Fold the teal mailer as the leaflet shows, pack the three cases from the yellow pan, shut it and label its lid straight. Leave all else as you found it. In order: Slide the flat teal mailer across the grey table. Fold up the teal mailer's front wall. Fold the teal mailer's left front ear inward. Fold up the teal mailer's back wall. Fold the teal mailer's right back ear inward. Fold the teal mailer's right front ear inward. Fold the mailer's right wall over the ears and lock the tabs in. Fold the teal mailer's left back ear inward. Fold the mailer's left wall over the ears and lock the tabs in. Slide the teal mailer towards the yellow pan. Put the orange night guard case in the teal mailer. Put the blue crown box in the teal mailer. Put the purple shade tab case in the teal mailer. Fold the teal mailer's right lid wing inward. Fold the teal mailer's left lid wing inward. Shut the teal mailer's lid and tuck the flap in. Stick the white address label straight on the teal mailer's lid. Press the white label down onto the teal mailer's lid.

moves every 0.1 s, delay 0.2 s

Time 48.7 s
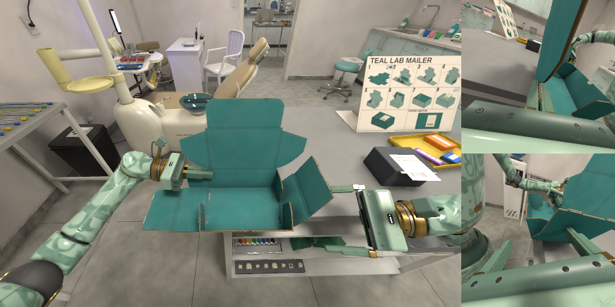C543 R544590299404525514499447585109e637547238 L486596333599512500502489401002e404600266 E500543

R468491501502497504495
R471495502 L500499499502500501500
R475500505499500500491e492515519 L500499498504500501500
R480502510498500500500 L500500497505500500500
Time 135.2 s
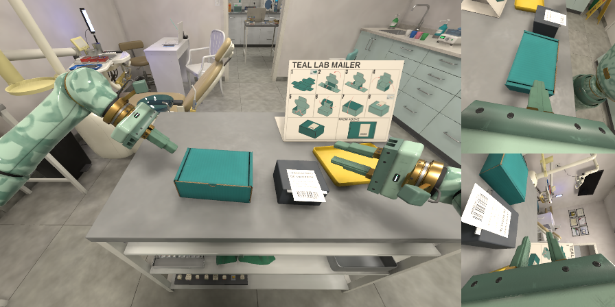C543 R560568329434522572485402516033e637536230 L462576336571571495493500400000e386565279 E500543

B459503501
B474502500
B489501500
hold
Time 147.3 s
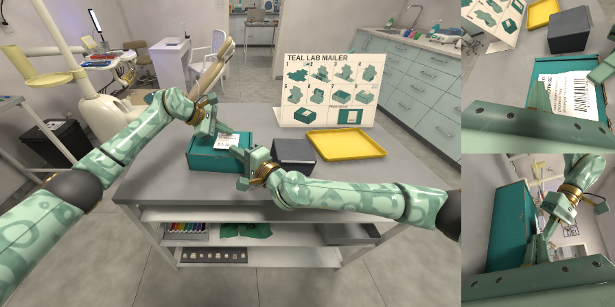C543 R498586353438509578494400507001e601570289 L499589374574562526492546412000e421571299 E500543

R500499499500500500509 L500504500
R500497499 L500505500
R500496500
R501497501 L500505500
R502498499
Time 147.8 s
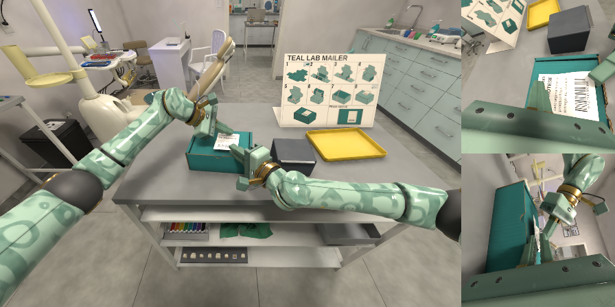C543 R498585352438509578494400507009e601570289 L499589374574562527493547412000e421571299 E500543

R506498492
R512498484
R517496479
R519493478500500500516 L500503500499499501510
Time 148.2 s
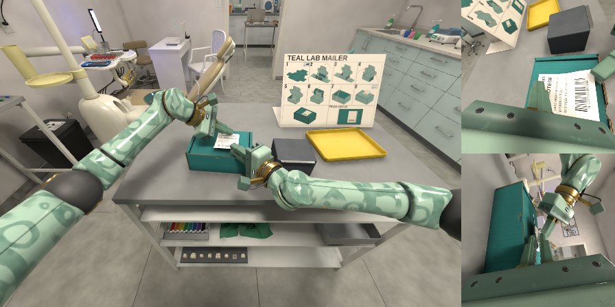C543 R500584350438509578494400507009e604569287 L499589374574562527493547412000e421571299 E500543

R522484481 L500497499495499501508
R524475484500500500533 L500491497491500502500
R525468488 L500485497490500502504
R525466490500500500509 L499485495490500501508
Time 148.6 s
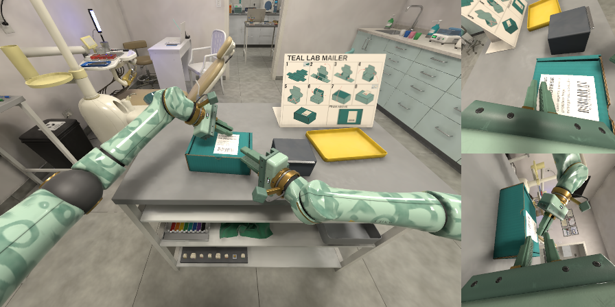C543 R509579341438509578494400507039e614564280 L499588374573563524493543410006e422568300 E500543

R519471492 L499490492490500501500
R513480495 L499495490490500501505
R507489498 L499498487487500501500
R502496499 L499499485485501501504
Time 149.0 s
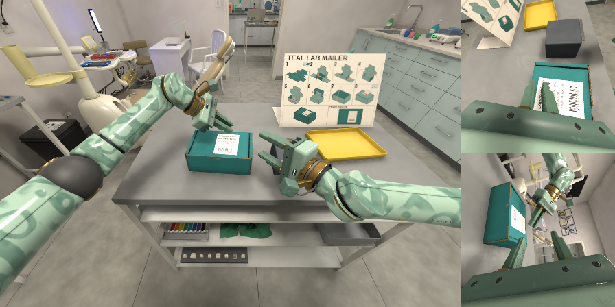C543 R518567337438509578494400507051e622555274 L498583371572568515492528404019e423563302 E500543

L499499485485501501500
L499500486487500501500
L499505490490500501500
L499511494494500501500
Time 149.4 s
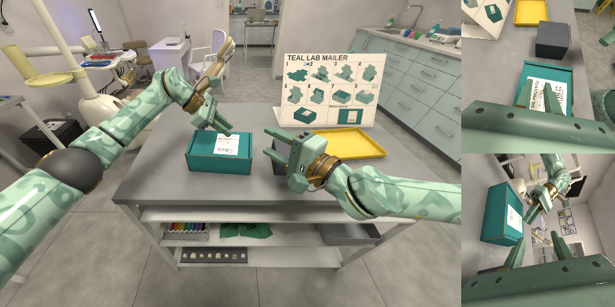C543 R519565337438509578494400507051e623554273 L498583365571570499492507401023e425560303 E500543

L500514497
L500514499
L500513500
L500511499
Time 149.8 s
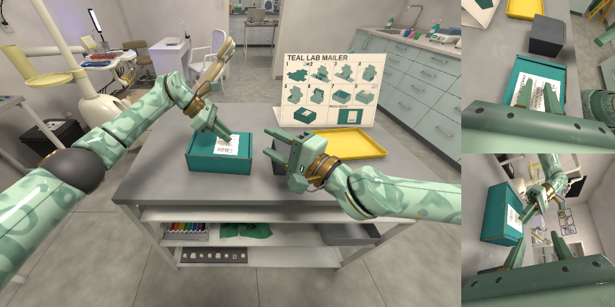C543 R519565337438509578494400507051e623554273 L498588363570571494492500400023e426561303 E500543

L500507499
hold
L499507501
hold
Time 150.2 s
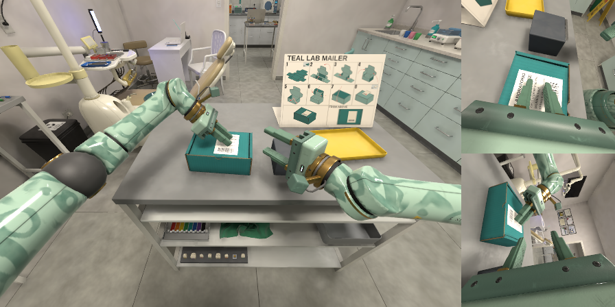C543 R519565337438509578494400507051e623554274 L498590363571570494492501400023e425563303 E500543

hold
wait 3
R500501501
R500501502
hold
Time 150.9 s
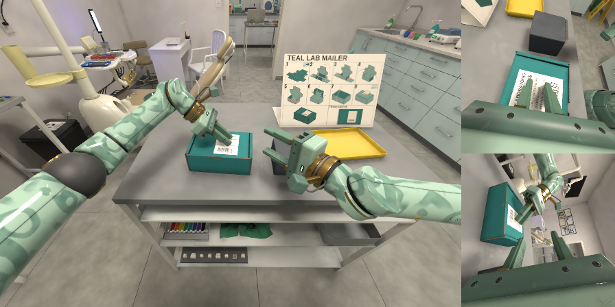C543 R519565337438509578494400507051e623554273 L498590363571570494492501400023e425563303 E500543

hold
hold
R511499499 L500499500
R524497498 L500493498
R537495496 L500490492
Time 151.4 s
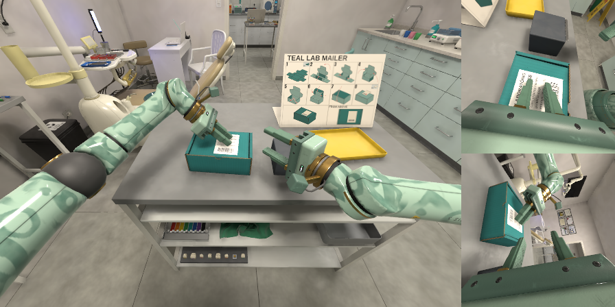C543 R520565337438509578494400507051e624554272 L498590363571570494492501400023e425562303 E500543

R546493494 L498492487
R551493494 L498500488
R551494495 L499507492
R547494496 L500511497
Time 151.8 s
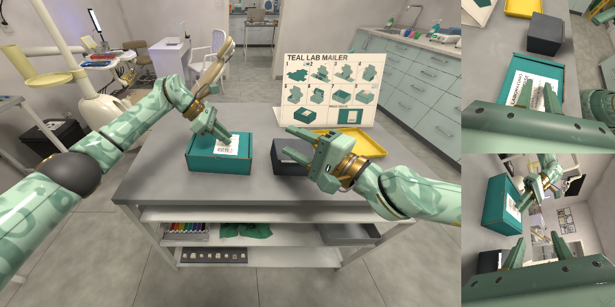C543 R534564336438509578494400507051e631550258 L498587360571571494492500400023e422563302 E500543

R542495496 L500510499
R533496496 L500507499
R525498498
R513499500
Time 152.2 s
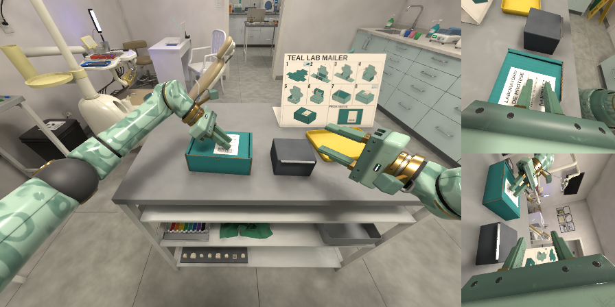C543 R557561334438509578494400507051e637542236 L497590359571570495492501400023e421565301 E500543

R505500501
hold
hold
L500495500e503499501
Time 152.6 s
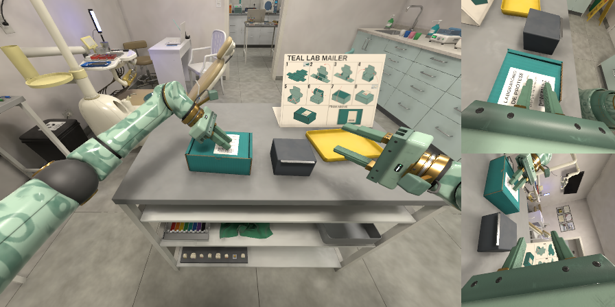C543 R562560334438509578494400507051e637541233 L497590359571570495492501400023e421566301 E500543

L497483500499500501508
L487473499
L473472496500500500508
L462478495
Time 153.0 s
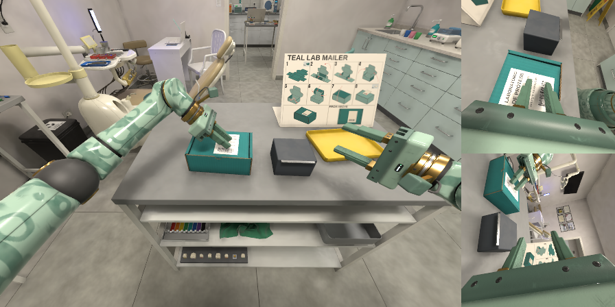C543 R562560334438509578494400507051e637541232 L496586358571570494492500400031e419563301 E500543

L457484495500500500509
L456487496
L455487495500501500508
L457488495
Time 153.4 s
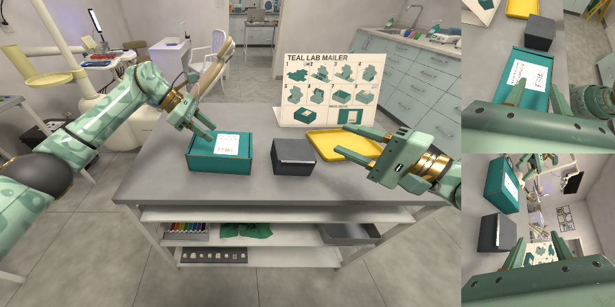C543 R562560334438509578494400507051e637541233 L480577357571570495492500400048e407559298 E500543

L460489495499500500504
L468491496
L477493497
L489497499
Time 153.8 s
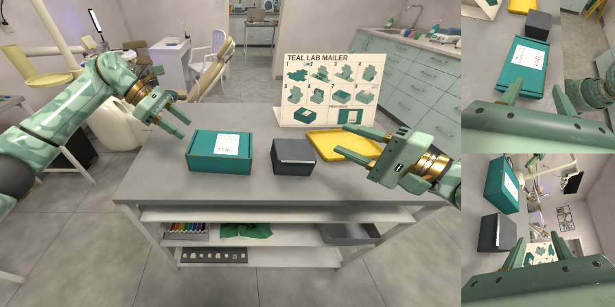C543 R562560334438509578494400507051e637541233 L462572355571570494492500400060e397555293 E500543

hold
L500500500
hold
hold
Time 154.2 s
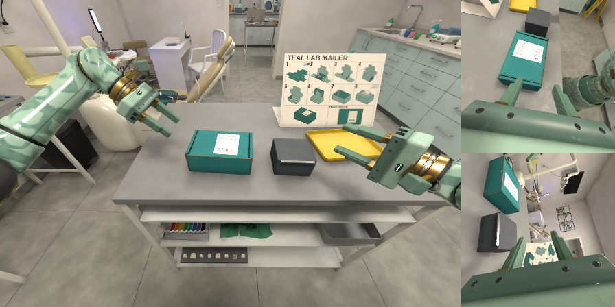C543 R562560334438509578494400507051e637541233 L458571354571570494492500400060e395555293 E500543

L500500499
hold
hold
hold
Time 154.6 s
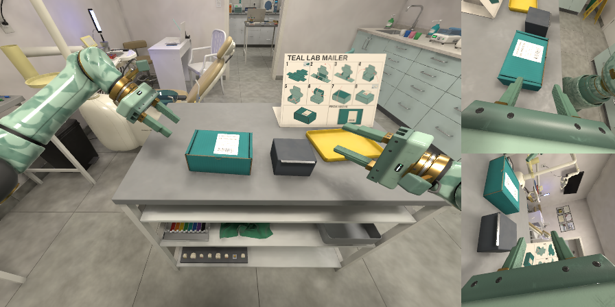C543 R562560334438509578494400507051e637541233 L458571354571571494492500400060e395555293 E500543

hold
hold
hold
hold
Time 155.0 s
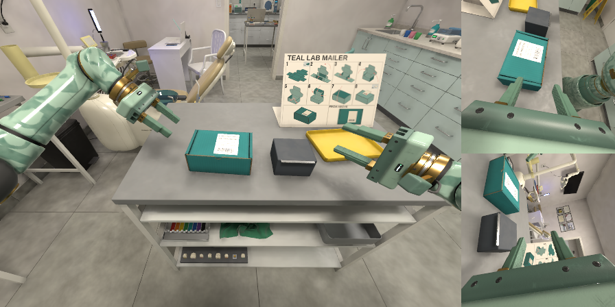C543 R562560334438509578494400507051e637541233 L458571354571571494492500400060e395555293 E500543

done
